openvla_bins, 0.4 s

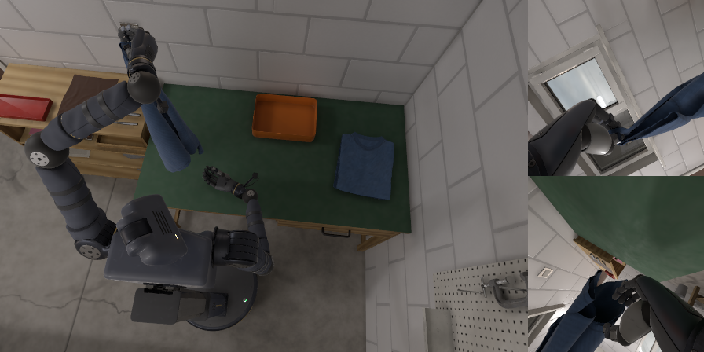R -244 -33 1462, -68 -60 -43, -55 1 84, 45, tips 15 17 124, 21 77 126, 4 77 125, -13 78 122, -28 80 109. L -371 -357 867, -80 -41 43, -56 77 -30, 0, tips 16 -43 124, 22 -54 127, 4 -47 125, -13 -47 121, -27 -49 110. Base. Camera 2361, 0 -36 -93

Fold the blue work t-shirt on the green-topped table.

111 117 118 139 93 98 121 128 128 128 128 128 128 128 128 128 128 128 128 128 128 128 128 128 128 128 128 128 0 128 128 128 128 128 128 128 128 128 128 128 128 128 128 128 128 128 128
